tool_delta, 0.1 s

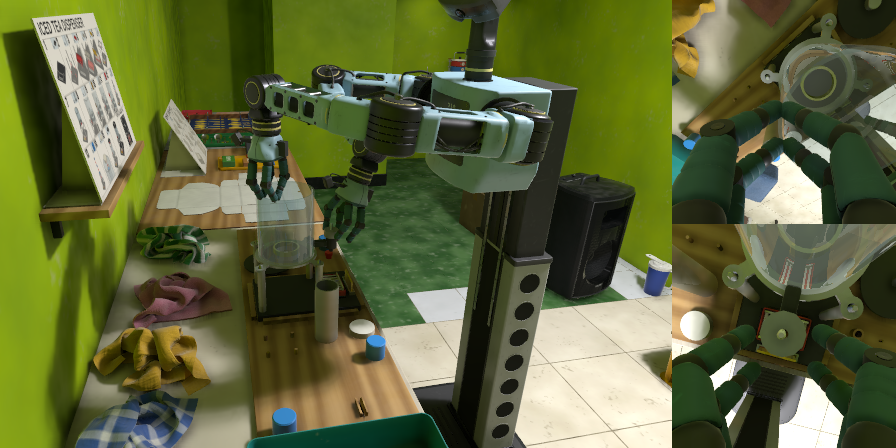R 16 515 1135, -33 93 -17, -46 0 89, 45, tips 19 -31 131, 19 31 131, -19 29 131, -19 -29 131. L -140 385 1045, 0 100 -1, 47 1 88, 0, tips 18 4 131, 19 -8 132, -19 -6 131, -19 5 131. Base. Camera 1484, 1 40 92, 100 -2 0

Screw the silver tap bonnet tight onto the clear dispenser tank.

R503510501525500439499t500500500i500500500m500501500r500499500 L500500501500500500500t500493498i500511495m500508496r500492497 B500500500
